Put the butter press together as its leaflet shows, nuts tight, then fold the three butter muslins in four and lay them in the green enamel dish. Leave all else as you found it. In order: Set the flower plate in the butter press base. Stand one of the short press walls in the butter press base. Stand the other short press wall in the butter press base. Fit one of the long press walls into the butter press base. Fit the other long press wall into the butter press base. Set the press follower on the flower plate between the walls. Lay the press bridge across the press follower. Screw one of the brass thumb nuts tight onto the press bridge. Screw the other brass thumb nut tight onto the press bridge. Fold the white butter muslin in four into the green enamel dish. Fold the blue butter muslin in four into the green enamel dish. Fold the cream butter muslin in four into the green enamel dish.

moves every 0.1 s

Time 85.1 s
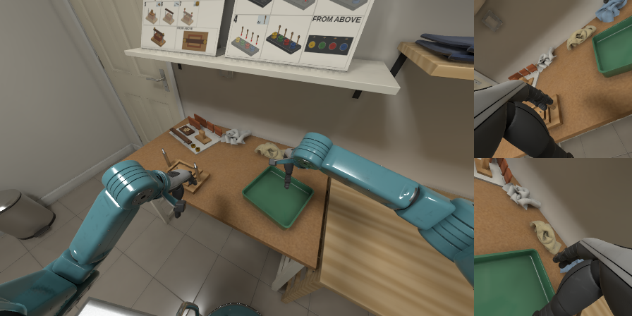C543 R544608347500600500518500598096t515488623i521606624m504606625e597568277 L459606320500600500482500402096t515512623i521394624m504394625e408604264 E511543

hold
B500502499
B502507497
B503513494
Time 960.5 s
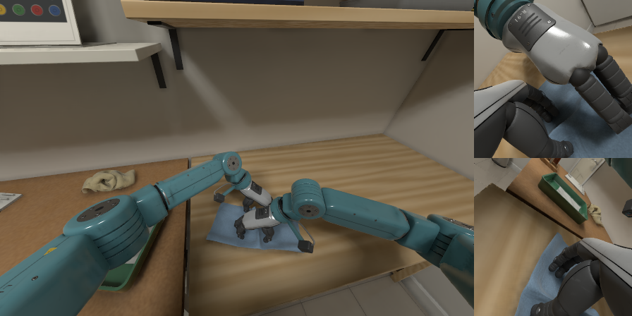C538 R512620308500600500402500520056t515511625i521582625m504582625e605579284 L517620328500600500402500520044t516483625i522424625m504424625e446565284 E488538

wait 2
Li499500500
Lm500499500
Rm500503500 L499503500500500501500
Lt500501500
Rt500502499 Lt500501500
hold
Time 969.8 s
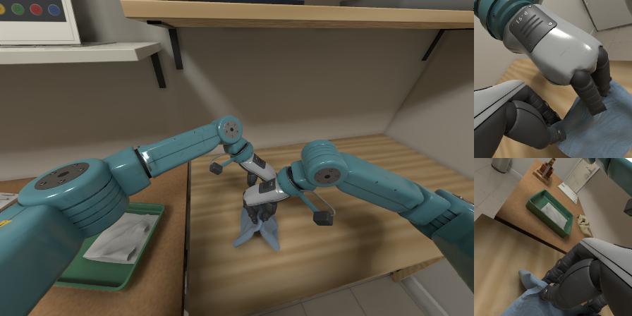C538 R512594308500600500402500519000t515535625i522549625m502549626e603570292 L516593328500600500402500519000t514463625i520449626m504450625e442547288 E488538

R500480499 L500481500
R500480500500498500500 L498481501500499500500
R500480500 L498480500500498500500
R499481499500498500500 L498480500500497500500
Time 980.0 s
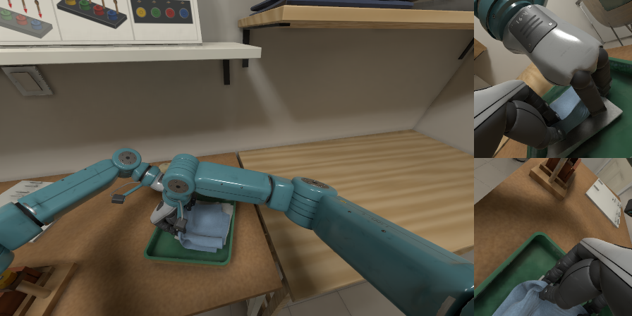C538 R456611308525597498403525506000t515536625i522549625m502549626e539571304 L458611328524597498403524507000t514463625i520449626m504450625e397563269 E488538

R490504500 L489505501500500499500
R492503500e492495500 L492504501500500499500
R494502500500500499500e494493502 L494502501
Re496495501 Le498497500
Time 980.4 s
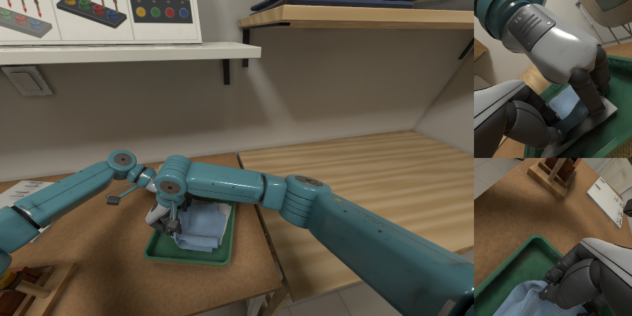C538 R453612308526596498404526506000t515536625i522549625m502549626e535569303 L454612328526597498404526507000t514463625i520449626m504450625e396564268 E488538

R498500500 L499500500
R500500500
hold
hold
hold
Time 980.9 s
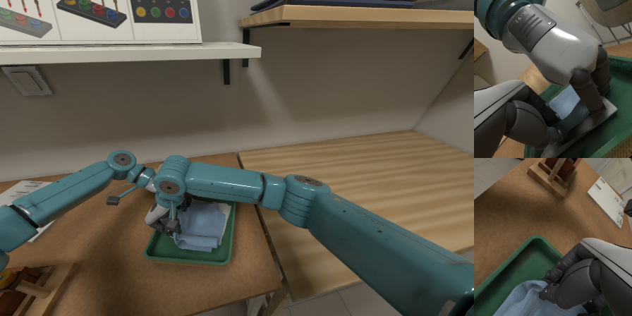C538 R453612308526597498404526506000t515536625i522549625m502549626e535569303 L454612328525597498404526507000t514463625i520449626m504450625e396563268 E488538

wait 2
Rt503529488i497483492m503490494 Lt504471487i499518491m500508495
Rt502514494i499500499m502501497 Lt502487494i500504497m500497498
Rt500495499i499513500m501514499 Lt501506499i501488501m500485501
Rt500489500i500518501m502520501 Lt500513500i500483500m501487500
Rt500485501i499518500m502517500 Lt500516501i500483500m500484501
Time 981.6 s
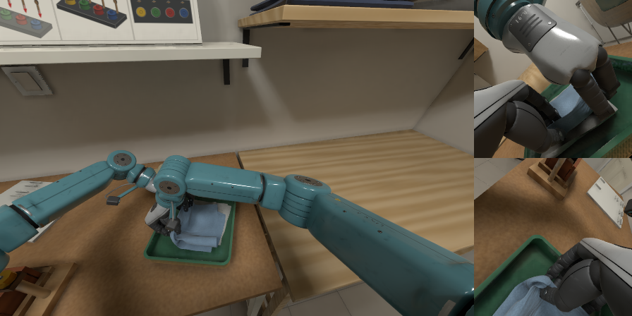C538 R453612308526596498404526506012t515533624i521559625m503561625e535569303 L454612328525597498404526507012t515466624i521440626m504438625e396563268 E488538

Rt500490501i500511500m502509500 Lt500510500i500490499m500492500
Rt500497500i500504499m501502499 Li500497500m500496500
Lt501500500
Ri500499500 Li500501500
Lt500499501
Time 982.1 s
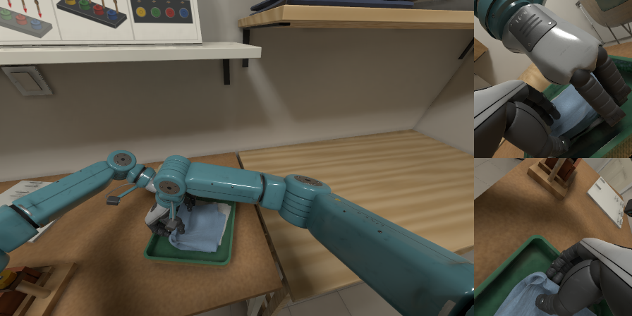C538 R453612308526597498404526506030t515525624i521569625m504569625e535569303 L454612328525597498404526507030t515475624i521431625m504431625e396563268 E488538

hold
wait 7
R499498500 L499498500
R497495500e499493502 L498496500
R495491500500501501500e498486504 L496491501
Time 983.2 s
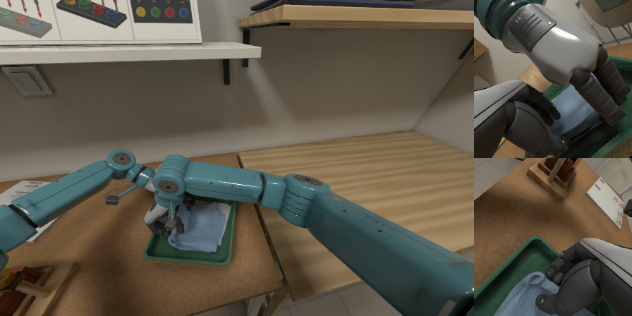C538 R453611308526597498404526506029t515525624i521569625m504569625e534568304 L454612328525597498404526507029t515475625i521431625m504431625e395563268 E488538

R494487501e498482506 L494487501500499500500
R494483499500500502500e498480506 L492483502
R495480497500500503500e501480507 L491481502500500501500
R497480496500501504500e505480507 L491480503500499503500
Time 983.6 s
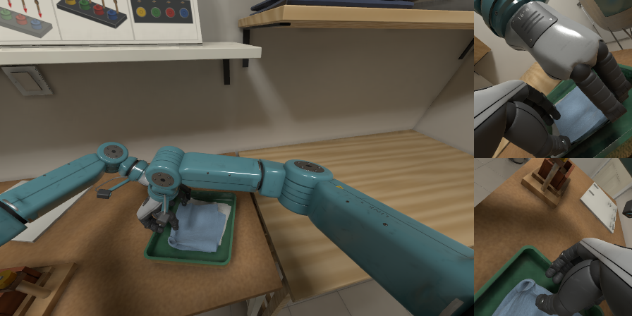C538 R450605307523597498403523507029t515525624i521569625m504569625e534560306 L451605329525597499403525506029t515475625i521431625m504431625e394559268 E488538

R499483496500503504500e507484506 L491483503500497503500
R502485494501504504500 L491485503500496503500
R505487492501506504500 L490487504500494502500
R507488491501507504500 L491488505500493502500
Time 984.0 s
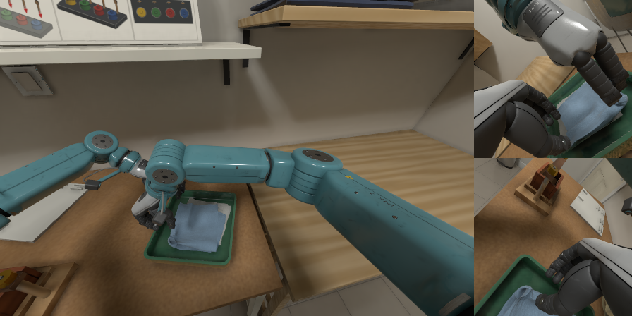C538 R451598305517598498402517513029t515525624i521569625m504569625e537555309 L447598330521598500402521500029t515475625i521431625m504431625e391555267 E488538

R509489488500507504500 L491489505500493503500
R512490486500507504500 L491490506500493503500
R515492484501508504500 L491492506500492502500
R517493483501507503500 L491493506500492502500
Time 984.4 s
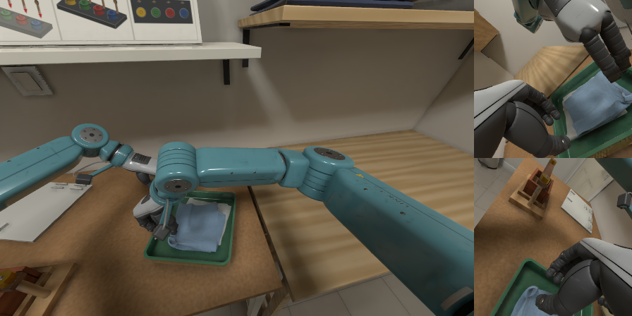C538 R455594299511599498404511524029t515525624i521569625m504569625e544556310 L443594333517599502402517490029t515475625i521431625m504431625e389552266 E488538

R518495483500506503500 L491495506499493502500
R516497486500505503500 L493497505499495502500
R512499490500504502500 L496499505500497502500
R507500493500503501500 L497500503500498501500
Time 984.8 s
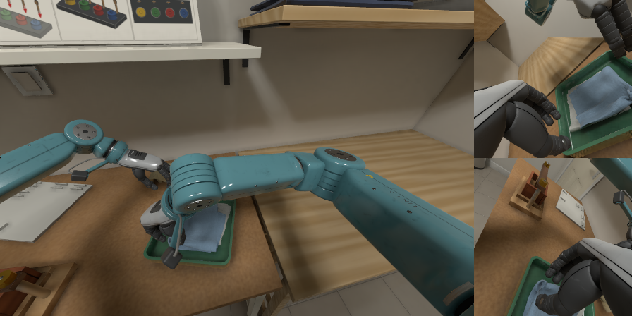C538 R462592293506600498405506532029t515525624i521569625m504569625e550557311 L439592335514599502403514482029t515475625i521431625m504431625e388551265 E488538

hold
hold
R500500500
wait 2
R501500503500499499500t500502500i500497500m500498500
